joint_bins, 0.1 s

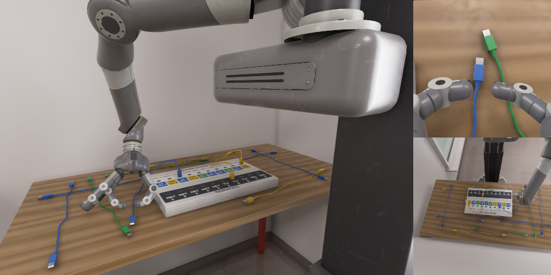R joints -50 86 -40 81 -78 -92 107, 447 276 38, -53 23 -82, 24 96 11, 21, tips 0 -24 158, 30 122 159, 0 21 160, -30 123 158. Torso joints 968. Base. Camera -217 405 404, 83 -50 -23, -52 -85 -1

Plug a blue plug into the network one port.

129 129 130 129 131 131 129 36 128 128 128 128 128 128 128 128 128 128 128 128 128 128 128 128
